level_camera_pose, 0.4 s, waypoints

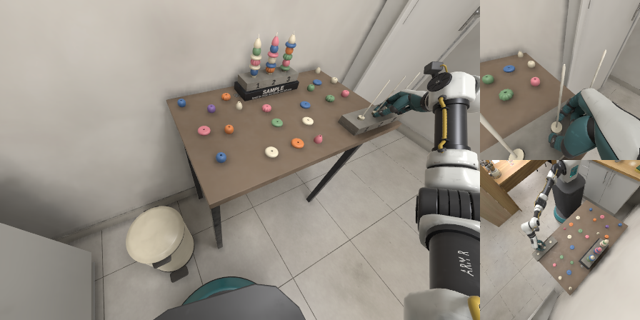R 527 360 531, -44 86 26, 51 0 86, 13, tips 15 28 124, 16 67 125, 6 44 65, -10 42 57, -22 41 52. Base. Head -14 37. Camera 409, 5 79 62, 100 -6 0
R632590383456586526551500586013t500500500i500500500m500500500r500500500l500500500 B500500500 E500500

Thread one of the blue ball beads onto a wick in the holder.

R632571383456586526551500586027t499490500i499510500m500499509r500499506l501498506
